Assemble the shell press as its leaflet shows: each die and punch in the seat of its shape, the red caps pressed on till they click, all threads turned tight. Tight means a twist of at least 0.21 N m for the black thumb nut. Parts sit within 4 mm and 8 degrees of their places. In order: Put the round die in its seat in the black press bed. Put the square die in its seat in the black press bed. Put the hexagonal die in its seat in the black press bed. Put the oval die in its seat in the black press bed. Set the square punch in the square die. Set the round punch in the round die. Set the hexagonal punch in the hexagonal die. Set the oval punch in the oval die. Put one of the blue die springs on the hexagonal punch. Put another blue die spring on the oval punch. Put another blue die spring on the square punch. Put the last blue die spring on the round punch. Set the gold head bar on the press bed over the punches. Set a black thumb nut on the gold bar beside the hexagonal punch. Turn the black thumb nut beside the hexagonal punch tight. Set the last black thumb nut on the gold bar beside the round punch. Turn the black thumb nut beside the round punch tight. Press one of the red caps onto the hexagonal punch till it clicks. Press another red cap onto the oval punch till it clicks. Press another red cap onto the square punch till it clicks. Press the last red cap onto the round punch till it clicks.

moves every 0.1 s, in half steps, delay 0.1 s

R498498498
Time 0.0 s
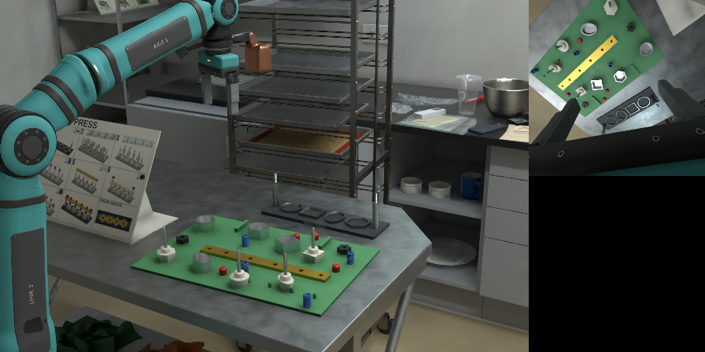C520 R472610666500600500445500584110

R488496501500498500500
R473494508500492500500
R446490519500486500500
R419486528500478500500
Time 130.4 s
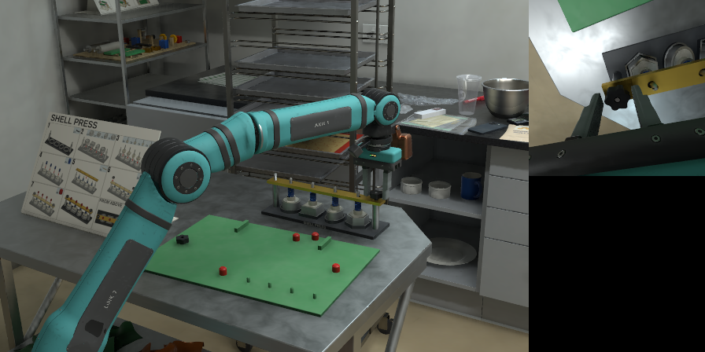C520 R567675682500600500413500549041

R498498500500372500500
R498498500500372500500
R498496498500370500500
R498496498500370500500
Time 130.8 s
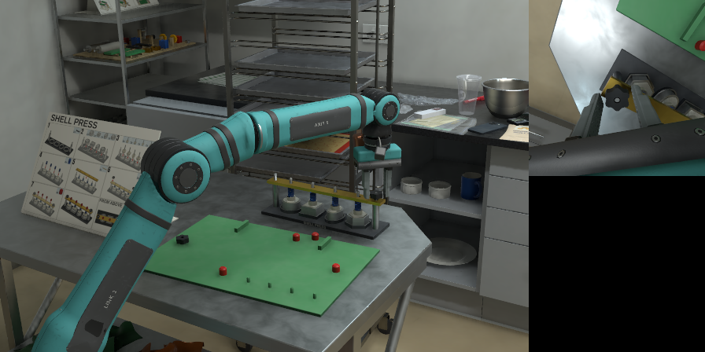C520 R566675682500600500406500465041

R498496498500370502500
R498498500500370502500
R500498500500370502500
R498498500500370500500
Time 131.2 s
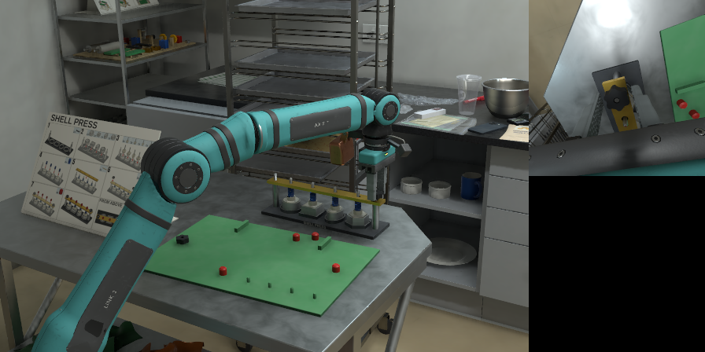C520 R567675682500600500459500409041

R498496498500372500500
R498496498500378500500
R498498500500414500500
R498498500
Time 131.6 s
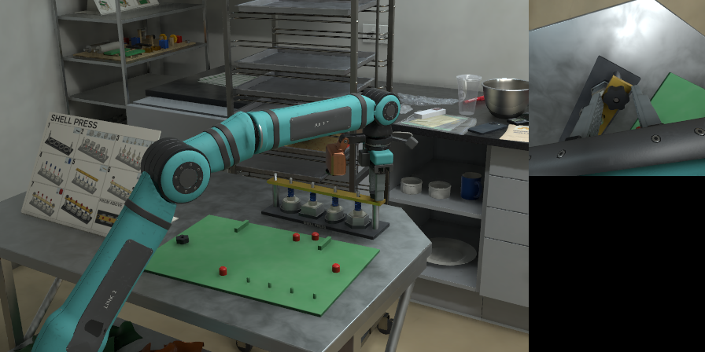C520 R567675682500600500528500404041

R498498500500486500500
R498496498500498500460
hold
hold
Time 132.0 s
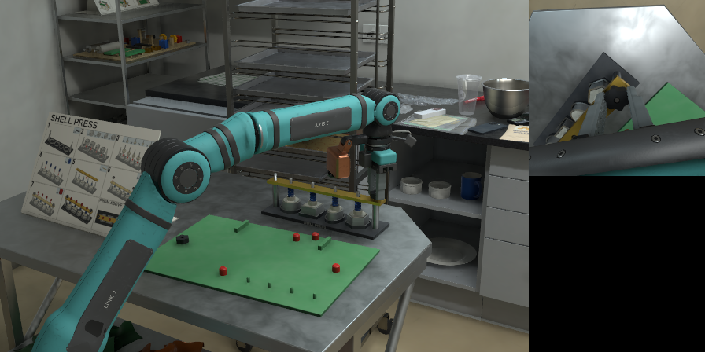C520 R566675682500600500534500406029

hold
R498498498500508500500
R498498498500544500500
R498498498500584500500
R498498498500616500500
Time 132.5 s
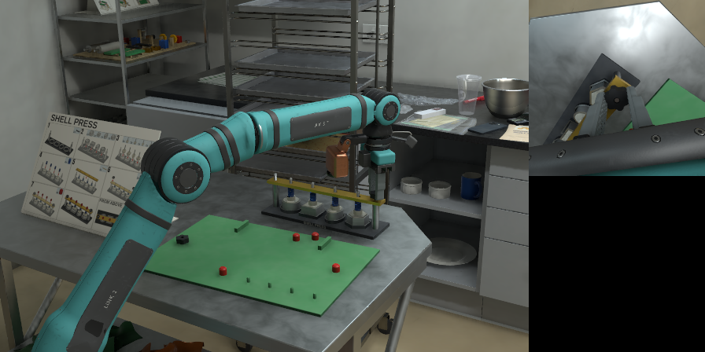C520 R566675682500600500521500402029

R498498498500626500500
R498498498500630500500
R498498498500630500500
R498498498500632500500
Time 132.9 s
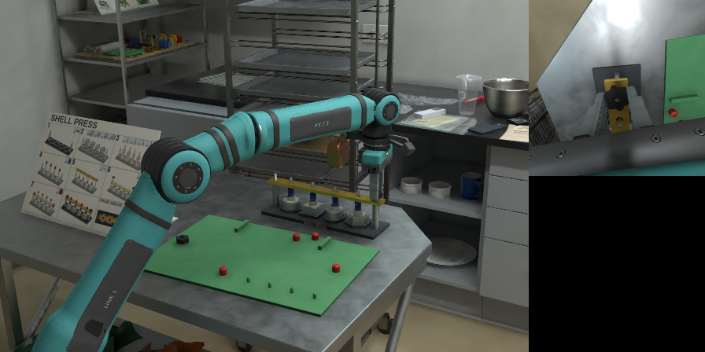C520 R566675682500600500449500414029

R498498498500630500500
R498498498500630500500
R498498498500630500500
R498498500500630500500
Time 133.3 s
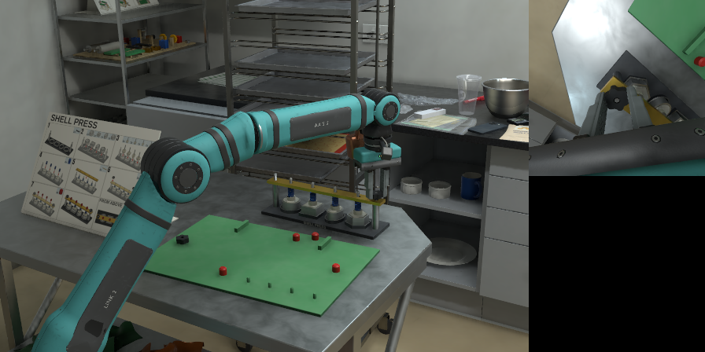C520 R566675682500600500401500485029

R498498500500630500500
R498498500500630500500
R500498500500630500500
R500498498500630500500
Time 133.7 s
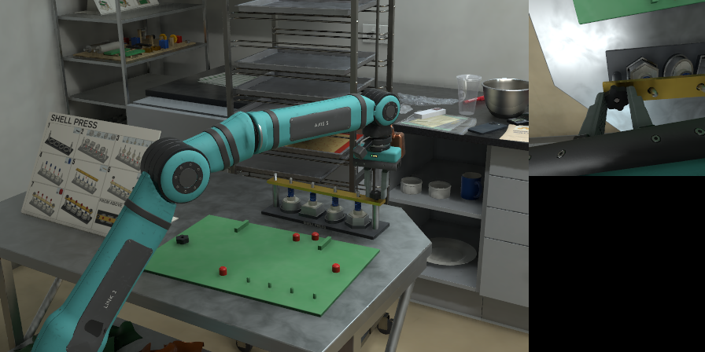C520 R566675682500600500419500559029

R500498498500630500500
R500498498500630500500
R500498500500628500500
R500498500500628500500
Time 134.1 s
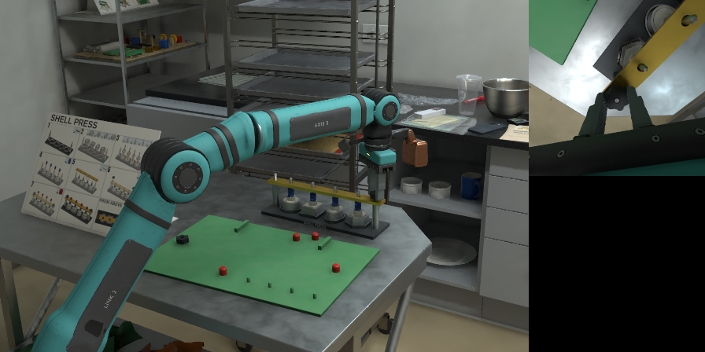C520 R566675682500600500484500599029

R500498500500630500500
R500498500500630500500
R500498498500630500500
R500498498500630498500
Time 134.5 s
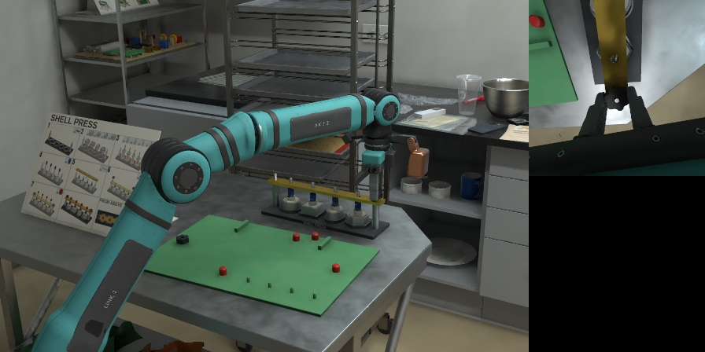C520 R566675682500600500550501587029

R500498498500630498500
R500498498500630498500
R500498498500630498500
R500498498500630498500
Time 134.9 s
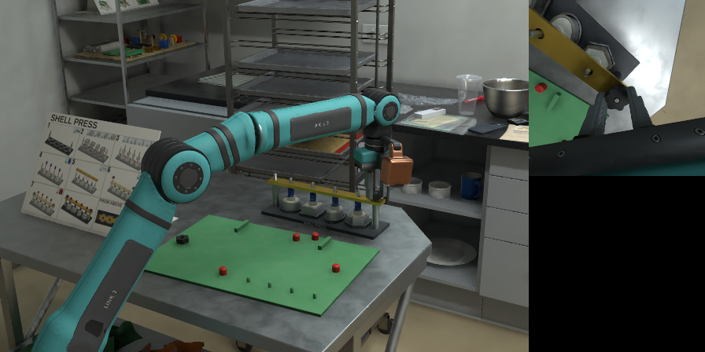C520 R566675682500600500599500516029

R500498498500630500500
R500498498500630500500
R500498498500622500500
R500498498500586500500
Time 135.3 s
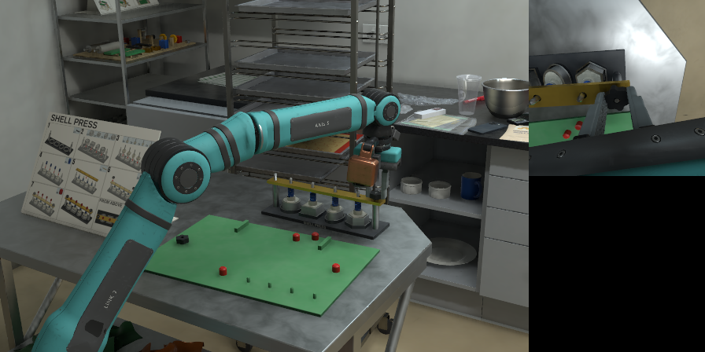C520 R566675682500600500587500450029

hold
R498498498500514498500
hold
hold
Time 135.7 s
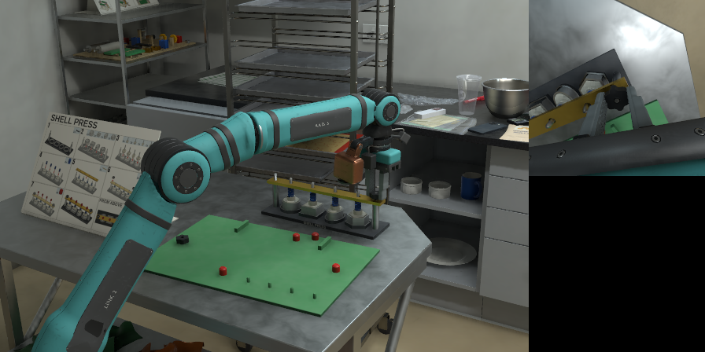C520 R566675682500600500569500428029

R498498498500500500512
hold
hold
hold
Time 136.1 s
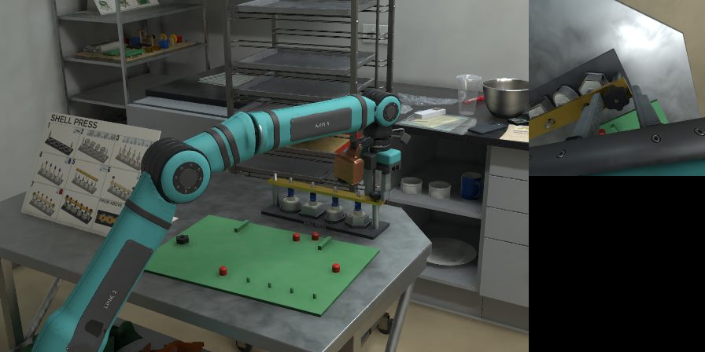C520 R567676682500600500569501428041

R498496500500492500500
R498496500500456500500
R498496500500414498500
R498498498500384498500
R498496498500374498500
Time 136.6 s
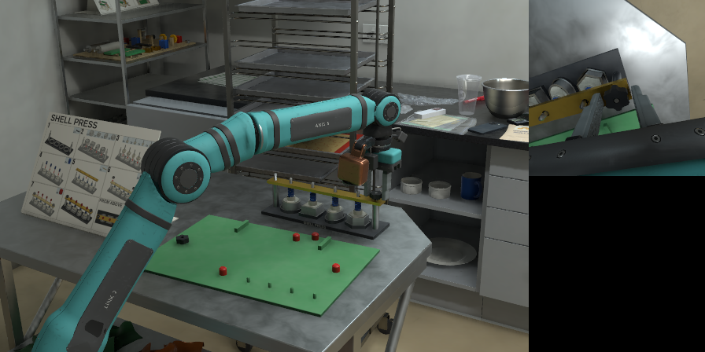C520 R566675682500600500588500453041

R498498500500372500500
R498498500500370500500
R498498500500370500500
R498496498500370498500
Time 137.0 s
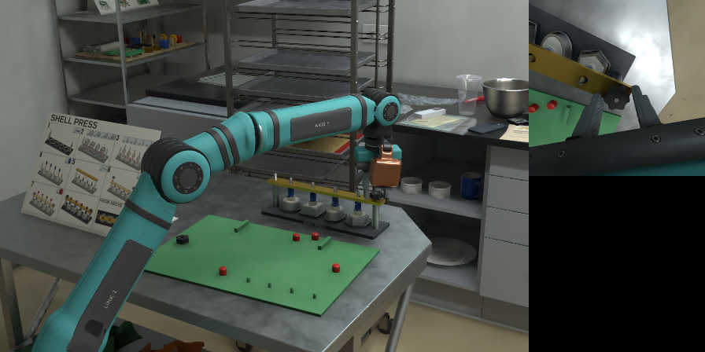C520 R566675682500600500598500518041

R498496498500370498500
R498496500500370498500
R498498500500370500500
R498498500500372500500
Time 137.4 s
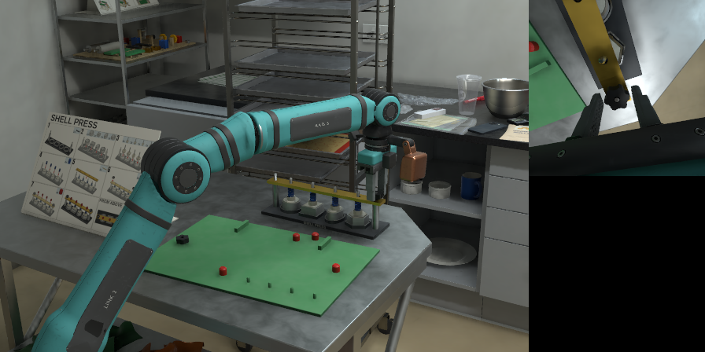C520 R566675682500600500557500582041

R498498498500372500500
R498496498500370498500
R498496498502370500500
R498496500502370500500
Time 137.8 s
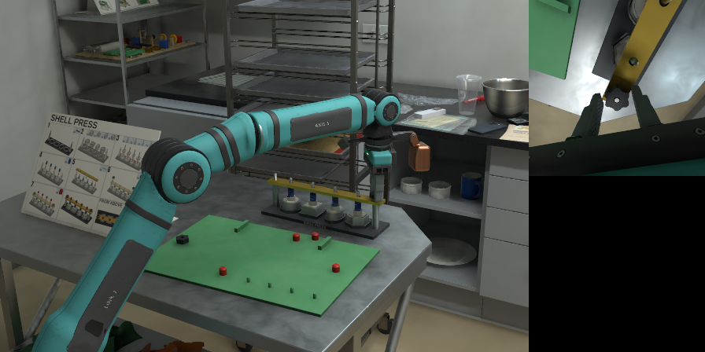C520 R566675682500600500473500596041

R498498500500370500500
R498498500500370500500
R498496498500370500500
R498496498500372500500
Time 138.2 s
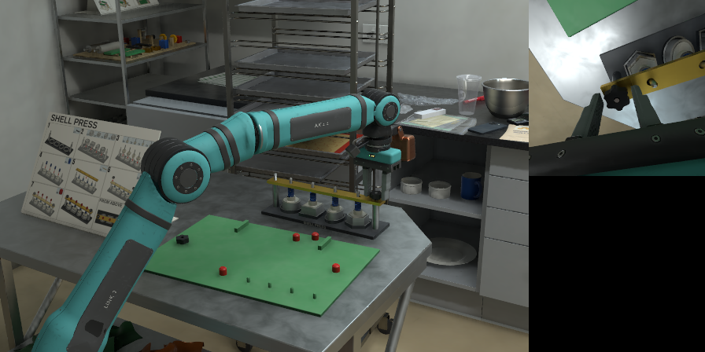C520 R566675682500600500418500558041

R500498498500372500500
R498498500500370500500
R498498500500370500500
R498496498500370500500
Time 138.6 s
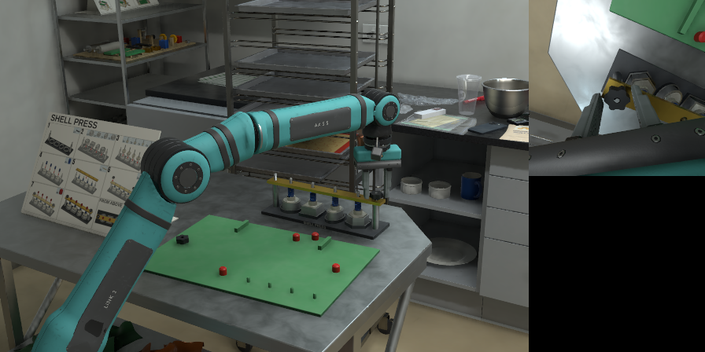C520 R566675682500600500403500474041

R498496498500370500500
R500498498500370502500
R498498500500370502500
R498498500500372500500
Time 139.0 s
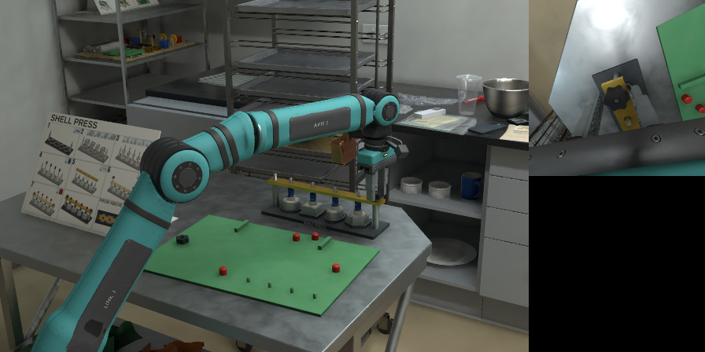C520 R566675682500600500442500419041

R498496500500372500500
R498496500500378500500
R500498500500414500500
R498498500500454500500
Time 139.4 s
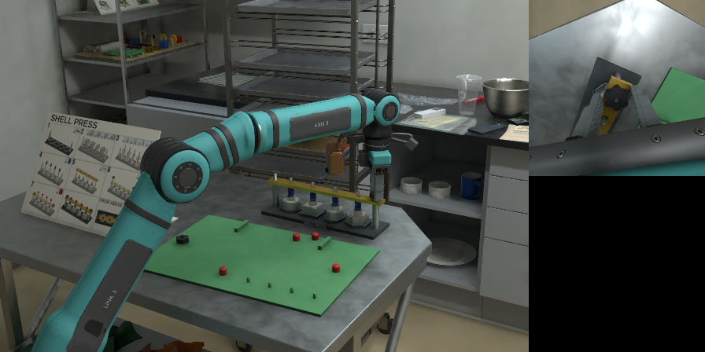C520 R566675682500600500515500401041

hold
R498496498500498500460
hold
hold
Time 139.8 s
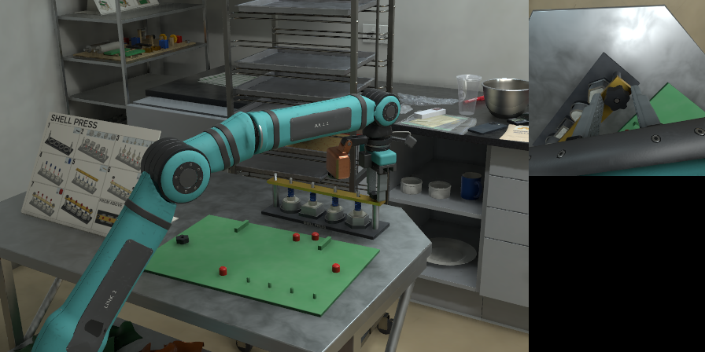C520 R566675682500600500534500406029

hold
R498498498500508500500
R498498498500544500500
R498498498500584500500
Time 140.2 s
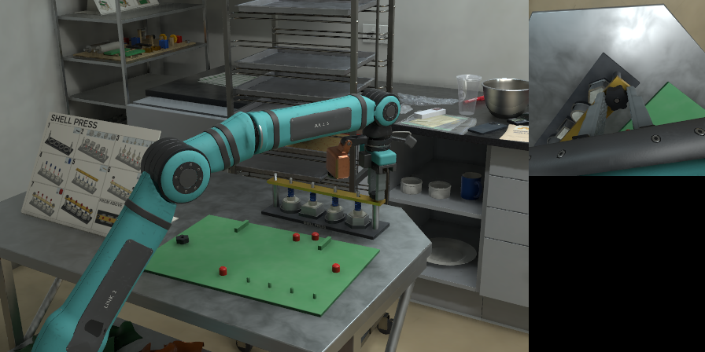C520 R566675682500600500527500404029

R498498498500614500500
R498498498500626500500
R498498498500630500500
R498498498500630500500
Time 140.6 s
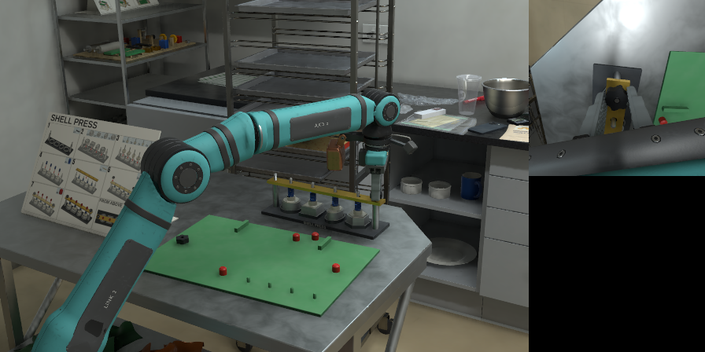C520 R566675682500600500457500410029

R498498498500630500500
R498498498500630500500
R498498498500630500500
R498498498500630500500
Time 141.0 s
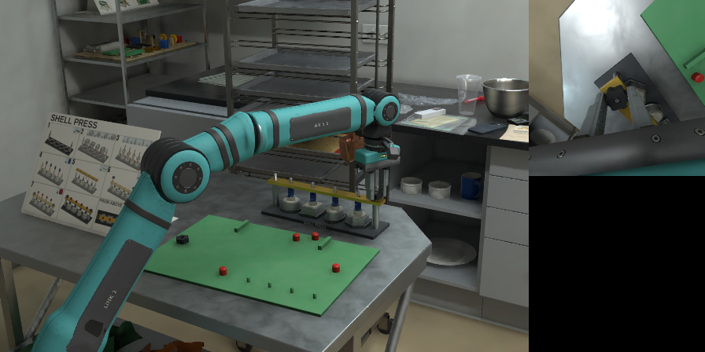C520 R566675682500600500410500457029

R498498498500630500500
R498498498500630500500
R498498500500630500500
R498498500500630500500
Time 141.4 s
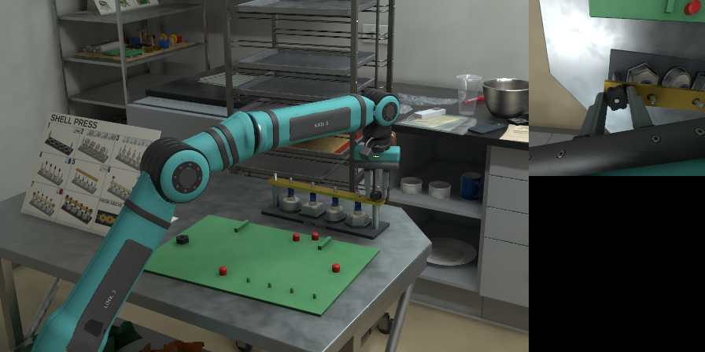C520 R566675682500600500406500533029

R500498500500630500500
R500498500502630500500
R500498498502630500500
R500498498502630500500
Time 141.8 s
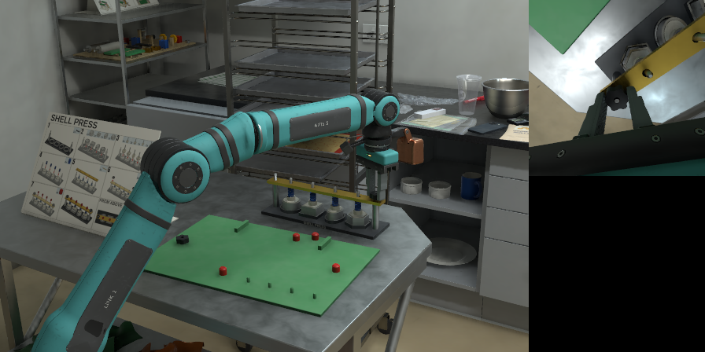C520 R566676682500600500466500594029

R500498498500630500500
R500498500500630500500
R500498500500630500500
R500498500500630500500
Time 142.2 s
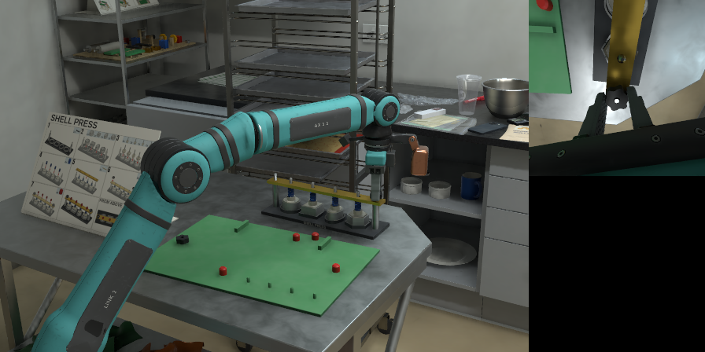C520 R566676682500600500533500595029

R500498498500628500500
R500498498500628500500
R500498498500630500500
R500498498500630500500
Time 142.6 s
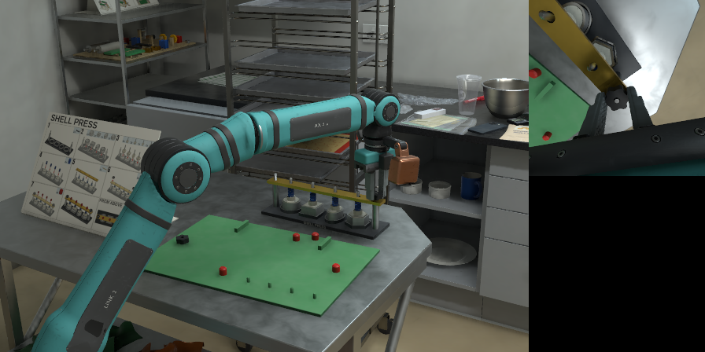C520 R566676682500600500593500536029

R500498498500630500500
R500498498500630500500
R500498498500630500500
R500498498500622500500
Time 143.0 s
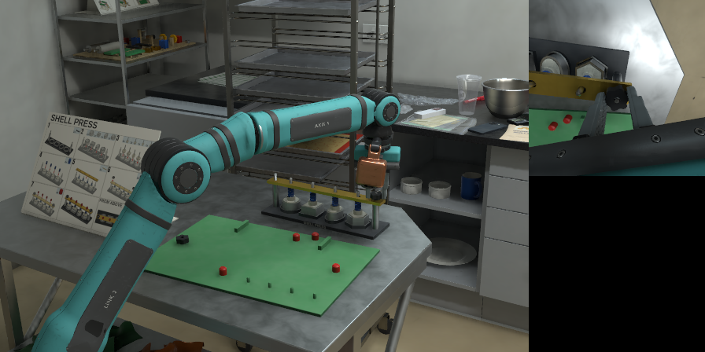C520 R566676682500600500595500468029

R500498498500586500500
hold
R498498498500514500500
hold
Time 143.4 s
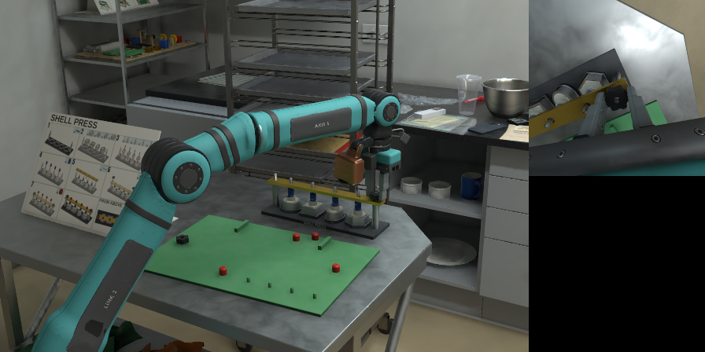C520 R566676682500600500570500429029

hold
R498498498500500500512
hold
hold
hold
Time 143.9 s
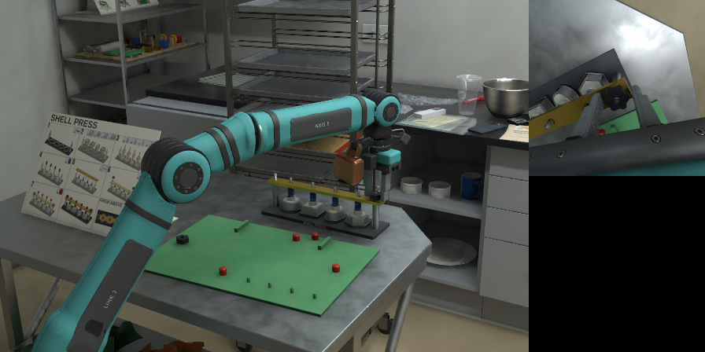C520 R567676682500600500569500428041

R498496500500492498500
R498496500500456498500
R498496500500416500500
R498498500500386500500
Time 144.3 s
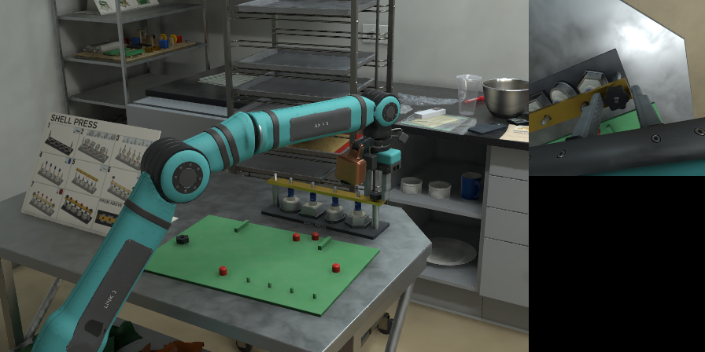C520 R566676682500600500579500438041

R500498500500374500500
R498498498500370500500
R498496498500370500500
R498496498500370498500
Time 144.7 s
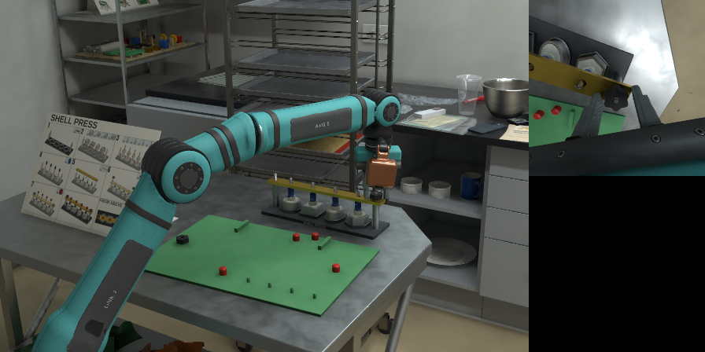C520 R567676682499600500598501518041

R498496500500370498500
R498498500500370498500
R498498500500370500500
R498498500500370500500
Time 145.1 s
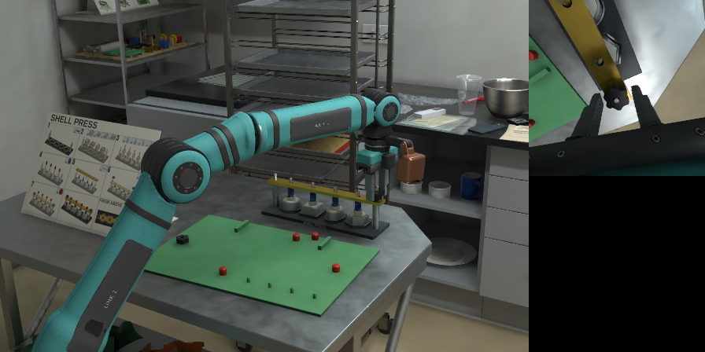C520 R567676682500600500557500582041

R498496498500372500500
R498496498500372500500
R498496498502370500500
R498498500502370500500
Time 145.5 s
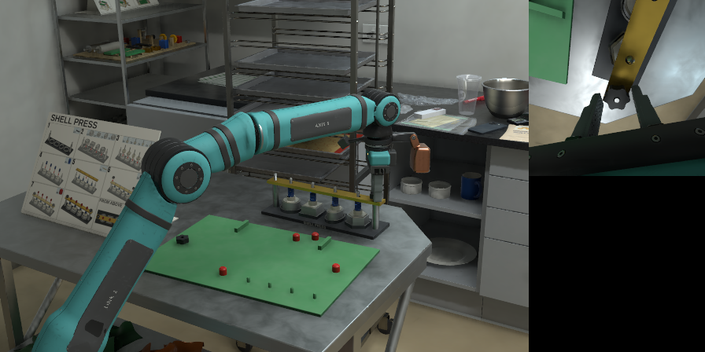C520 R567676682500600500483500599041

R498498500502370500500
R498498498500370500500
R498496498500370500500
R498496498500370500500
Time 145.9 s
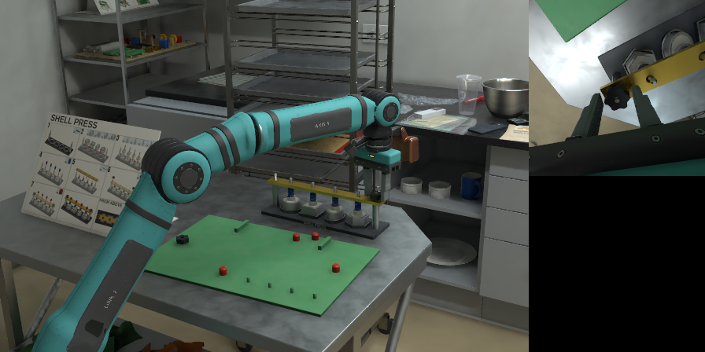C520 R567676682500600500418500557041

R498496500502372500500
R498498500502372500500
R498498498500372500500
R498498498500370500500
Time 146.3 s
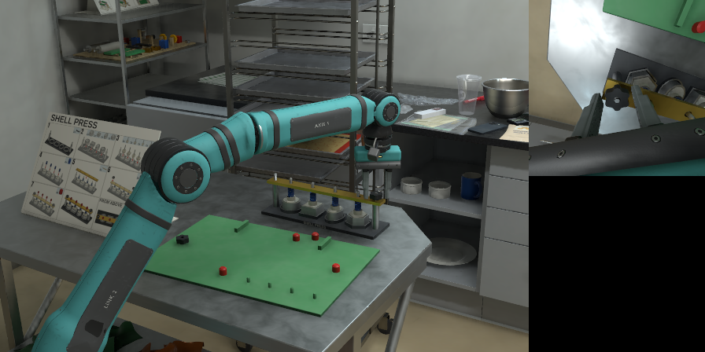C520 R566676682500600500400500493041

R498496498500370500500
R498496500500370500500
R498498500500370500500
R498498500500370500500
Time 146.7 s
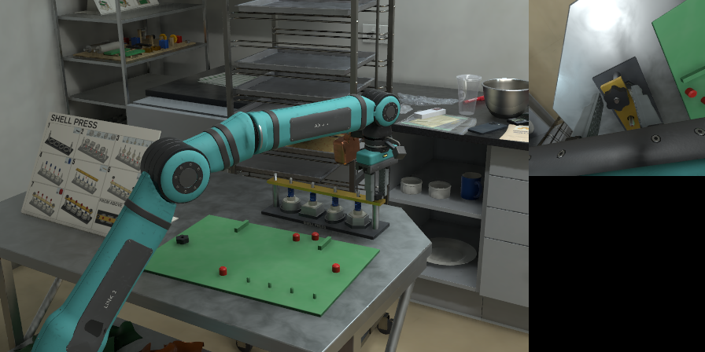C520 R566676682500600500442500419041

R500498500500370500500
R500496498500370500500
R498496500500378500500
R498498500500414500500
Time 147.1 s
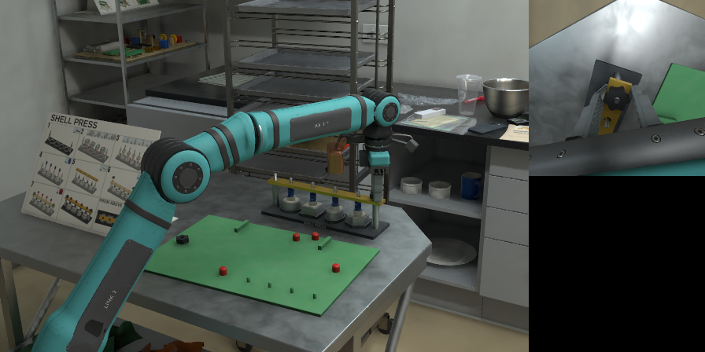C520 R567676682500600500515500401041

hold
hold
R498496498498498500460
R498496498
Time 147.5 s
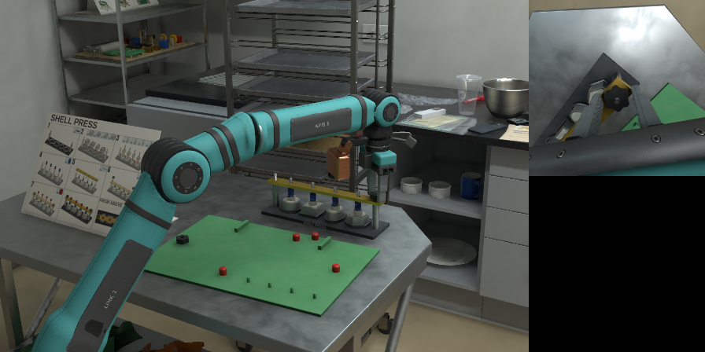C520 R567676682500600500534500406030

hold
hold
R498496498500508500500
R498496498500544500500
R498496498500584500500
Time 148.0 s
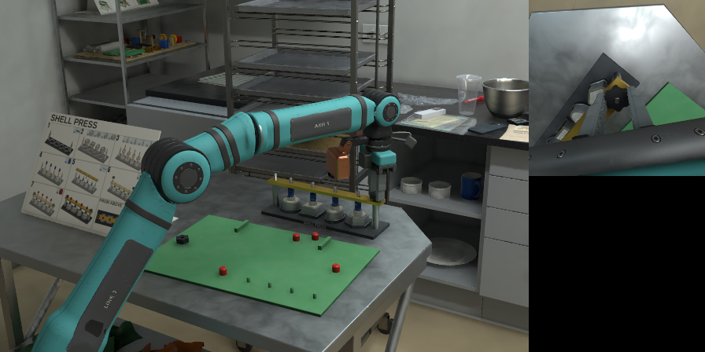C520 R567676682500600500527500404029

R498496498500614500500
R498496498500626500500
R498496498500630500500
R498496498500630500500
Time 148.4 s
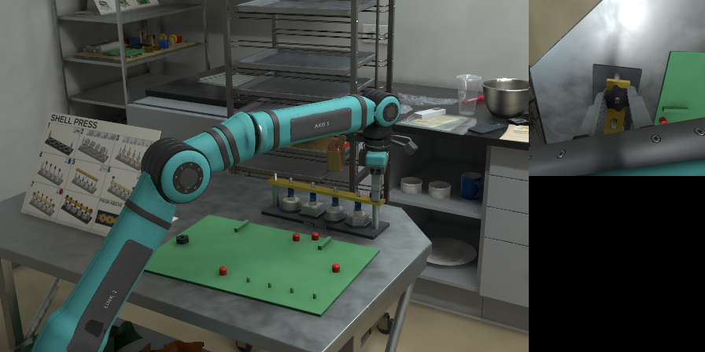C520 R567676682500600500466500406029

R498496498500630500500
R498496500500630500500
R498496500500630500500
R498496500500630500500
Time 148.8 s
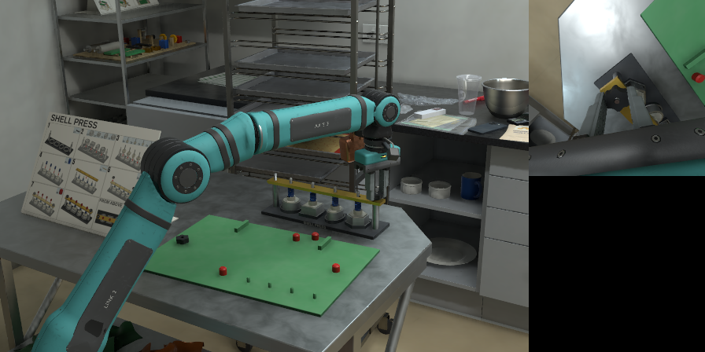C520 R566676682500600500410500457029

R498496500500630500500
R498496500500630500500
R500496500500628500500
R500496500500628500500
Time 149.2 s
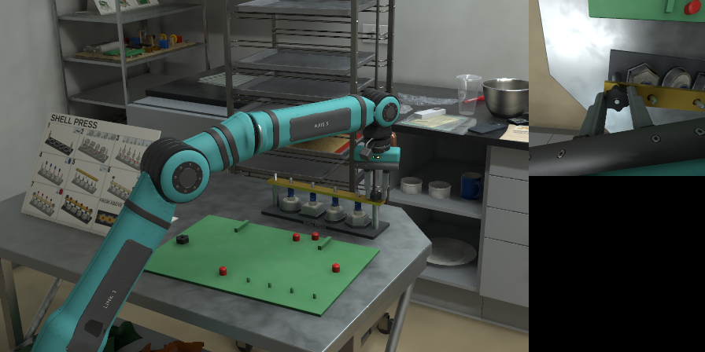C520 R566676682500600500409500542029

R500496500500630500500
R500496500500630500500
R500496500500630500500
R500496500500630500500
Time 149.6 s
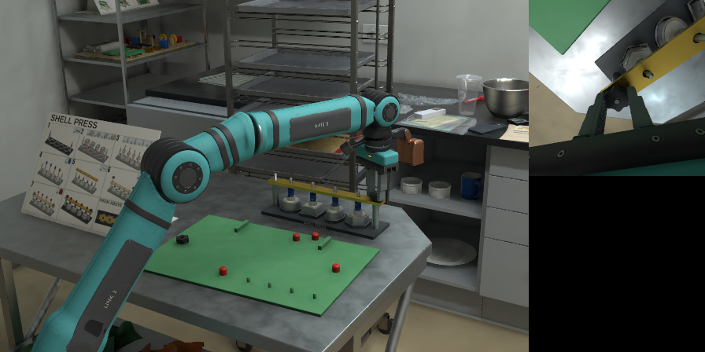C520 R566676682500600500456500590029

R500496500500630500500
R500496500500630500500
R500496498500630500500
R500496498500630500500
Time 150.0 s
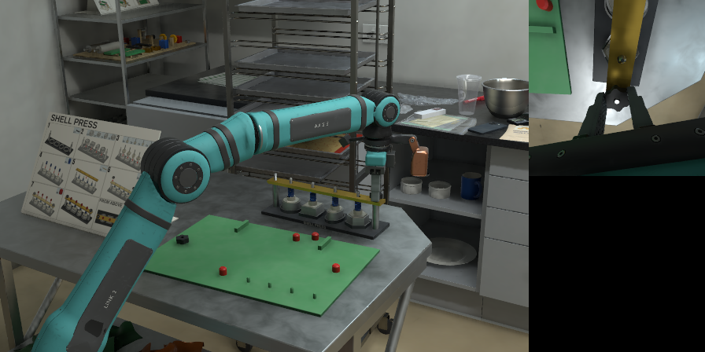C520 R566676682500600500542500591029

R500496498500630500500
R500496498500630500500
R500496498500630500500
R500496498500630500500
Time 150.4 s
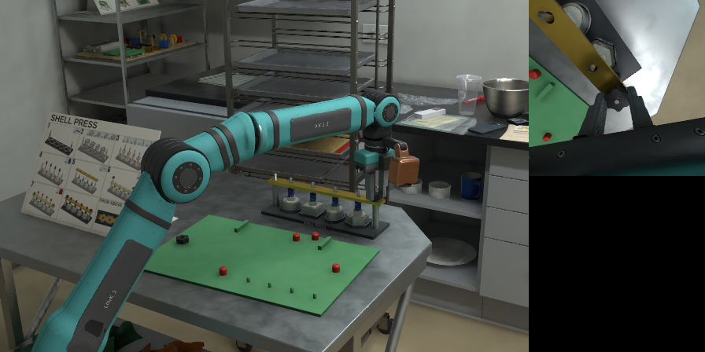C520 R566676682500600500594500535029

R500496498500630500500
R500496498500628500500
R500496498500628500500
R500496498500622500500
